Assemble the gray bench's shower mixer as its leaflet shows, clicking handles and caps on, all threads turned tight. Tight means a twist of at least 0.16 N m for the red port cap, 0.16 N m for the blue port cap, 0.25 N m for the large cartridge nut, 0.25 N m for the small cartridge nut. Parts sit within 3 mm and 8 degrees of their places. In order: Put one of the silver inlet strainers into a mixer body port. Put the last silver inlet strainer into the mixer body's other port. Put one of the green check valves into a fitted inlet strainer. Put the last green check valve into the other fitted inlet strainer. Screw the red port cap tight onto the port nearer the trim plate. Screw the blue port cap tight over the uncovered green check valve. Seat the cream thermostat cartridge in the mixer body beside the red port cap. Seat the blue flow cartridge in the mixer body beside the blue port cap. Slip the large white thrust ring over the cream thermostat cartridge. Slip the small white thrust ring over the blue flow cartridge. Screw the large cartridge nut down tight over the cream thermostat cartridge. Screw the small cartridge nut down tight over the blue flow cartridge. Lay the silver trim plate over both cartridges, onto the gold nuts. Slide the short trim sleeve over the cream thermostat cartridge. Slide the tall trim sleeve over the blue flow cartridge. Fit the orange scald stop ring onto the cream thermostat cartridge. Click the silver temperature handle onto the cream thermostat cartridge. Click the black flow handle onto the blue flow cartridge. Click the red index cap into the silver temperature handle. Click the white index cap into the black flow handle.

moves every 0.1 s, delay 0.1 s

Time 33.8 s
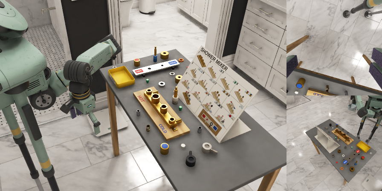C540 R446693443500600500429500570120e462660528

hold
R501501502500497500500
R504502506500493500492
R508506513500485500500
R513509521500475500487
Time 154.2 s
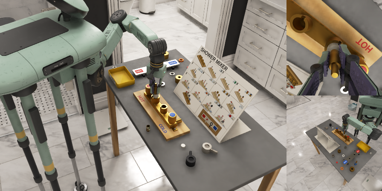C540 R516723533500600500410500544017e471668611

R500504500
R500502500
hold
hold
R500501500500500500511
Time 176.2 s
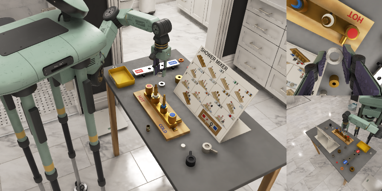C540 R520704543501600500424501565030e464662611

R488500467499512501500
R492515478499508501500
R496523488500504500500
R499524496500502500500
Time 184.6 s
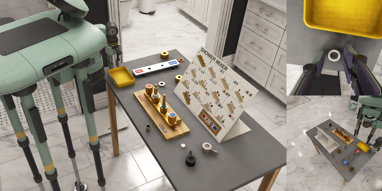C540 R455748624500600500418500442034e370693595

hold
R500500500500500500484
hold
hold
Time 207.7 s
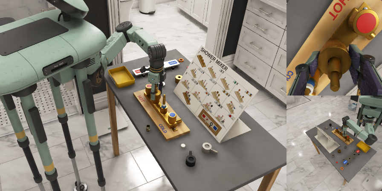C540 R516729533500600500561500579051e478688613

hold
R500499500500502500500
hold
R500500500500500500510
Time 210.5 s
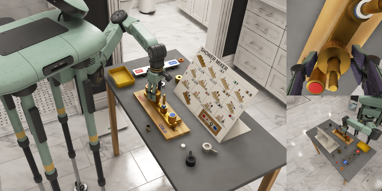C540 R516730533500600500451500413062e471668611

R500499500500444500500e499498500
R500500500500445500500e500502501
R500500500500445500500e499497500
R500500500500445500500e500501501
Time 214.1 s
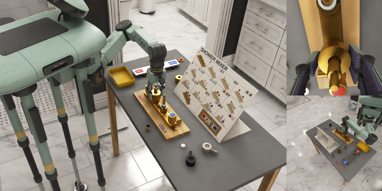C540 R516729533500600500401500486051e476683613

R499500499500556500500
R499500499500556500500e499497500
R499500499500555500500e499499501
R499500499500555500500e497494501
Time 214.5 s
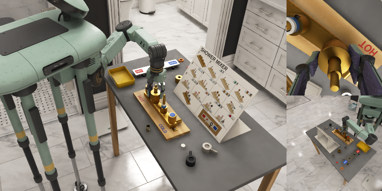C540 R516730533500600500421500561051e476682613

R499500500500556500500e498498501
R499500500500556500500e500503501
R499500500500556500500e499501501
R499500500500556500500e501505501
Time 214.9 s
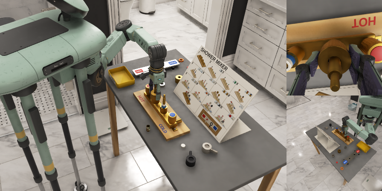C540 R516730533500600500487500599051e476682613

R499500500500556500500e498498501
R499500500500556500500e500503501
R499500500500556500500
R500500500500552500500
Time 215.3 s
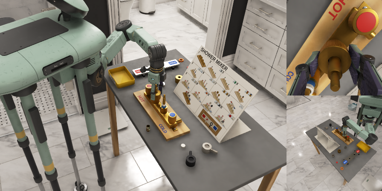C540 R516730533500600500562500578051e477685613

R500500500500533500500
R500500500500513500500
hold
hold
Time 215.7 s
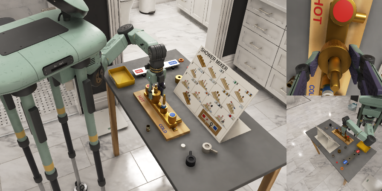C540 R516730533500600500582500557051e478688613

R500500500500500500510
hold
hold
hold
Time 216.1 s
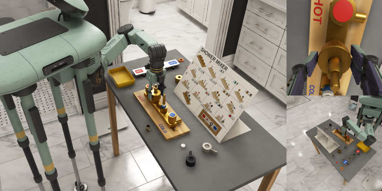C540 R516730533500600500582500557061e478688613

R500500500500497500500
R500500500500478500500
R500500500500458500500
R500500500500446500500e490475501
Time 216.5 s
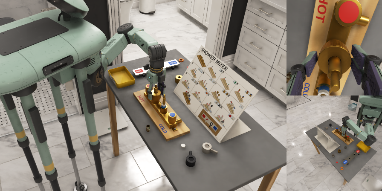C540 R516730533500600500563500578061e477685613

R500500500499444500500
R500500500499444500500
R500500500500444500500
R500500500500444500500
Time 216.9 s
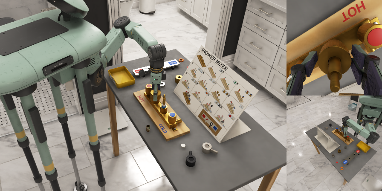C540 R516730533500600500488500599061e473675612

R500500500500444500500
R500499500499443500500e493485498
R500500500499443500500e496493499
R500500500500444500500e501504501
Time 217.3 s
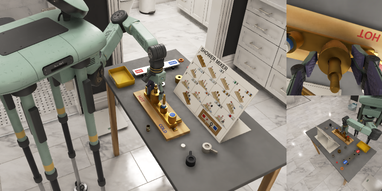C540 R516730533500600500428500569061e471668611

R500500500500444500500e500500500
R500500500500444500500e501503501
R500500501500444500500e499497499
R500500500500444500500e501503501
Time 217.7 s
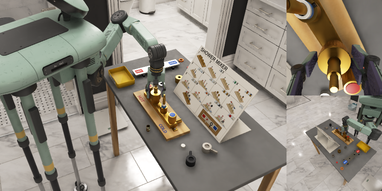C540 R516730533500600500400500496061e471668611

R500500500500445500500e499497499
R500500500500444500500e501503501
R500500500500443500500e498495499
R500500500500444500500e501502501
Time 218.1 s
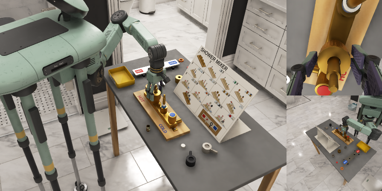C540 R516730533500600500440500420061e471668611

R500500500500444500500e499497499
R500500500500444500500e501503501
R500500500500444500500e498497500
R500500500500444500500e500502501
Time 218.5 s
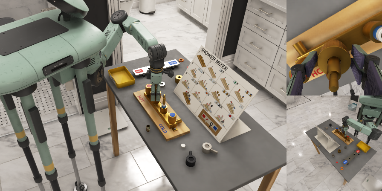C540 R516730533500600500504500400061e471668611

R500500500500444500500e500501500
R500500500500443500500e502505501
R500500500500444500500e499499501
R500500500500445500500e500501501
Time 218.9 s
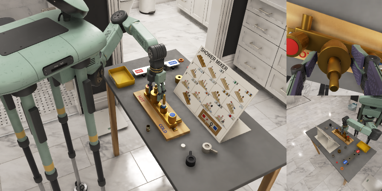C540 R516730533500600500581500441061e471669611

R500500500500448500500
R500500500500467500500e497493499
R500500500500487500500
hold
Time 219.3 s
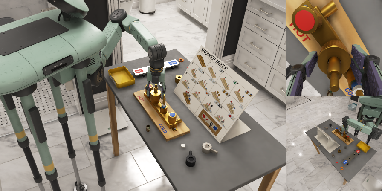C540 R516730533500600500599500487061e470666611

R500500500500500500460
R500500500500500500460
R500500500500500500460
R500500500500500500460
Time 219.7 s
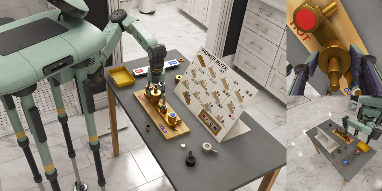C540 R516730533500600500599500487052e470666611

R500500500500500500490
R500500500500500500490
R500500500500504500490
R500500500500522500500
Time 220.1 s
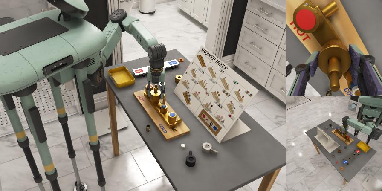C540 R516730533500600500599500486051e470667611

R500500500500542500500
R500500500500554500500e510527505
R500500500500556500500
R500500500500557500500
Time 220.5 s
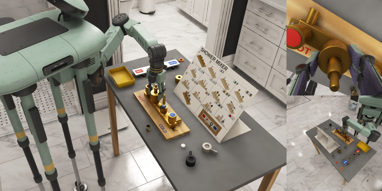C540 R516730533500600500569500427051e473676613

R500500500500556500500
R500500500500556500500
R500500500500556500500e504508499
R500500499500556500500
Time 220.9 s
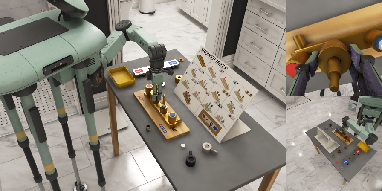C540 R516730533500600500497500400051e476683613

R500500499500557500500e499496500
R500500499500556500500
R500500499500556500500e499496500
R500500499500556500500e500498500
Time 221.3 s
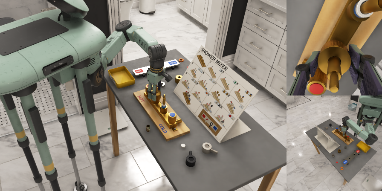C540 R516730533500600500426500433051e476683613

R500500499500556500500e501501500
R500500499500557500500e500499500
R500500499500557500500
R499500499500556499500e498496500
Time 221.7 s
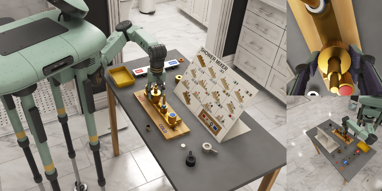C540 R516730533500600500400500495051e476683613

R499500499500556499500
R499500499500556500500e498494500
R499500499500556500500e499499501
R499500499500557500500e497496502
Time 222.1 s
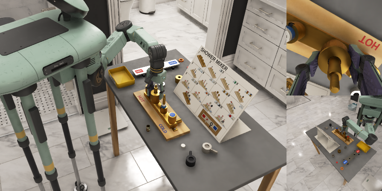C540 R516730533500600500434500575051e476682613

R499500500500555500500e499501501
R499500500500556500500e500504501
R499500500500556500500e498499501
R499500500500557500500
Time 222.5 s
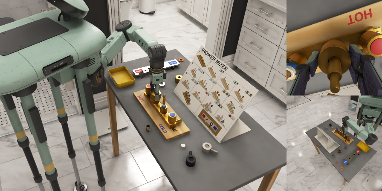C540 R516730533500600500497500600051e476683613

R499500500500556500500
R499500500500557500500
R500500500500552500500
R500500500500534500500
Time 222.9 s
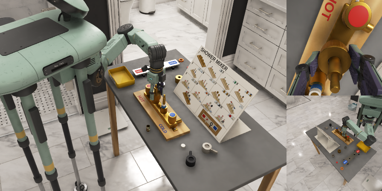C540 R516730533500600500574500567051e479690613

hold
hold
hold
R500500500500500500510
hold
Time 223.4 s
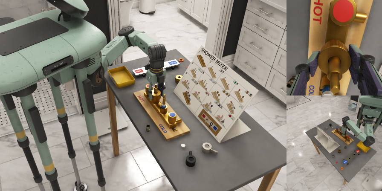C540 R516730533500600500582500557051e479691613

hold
hold
hold
hold
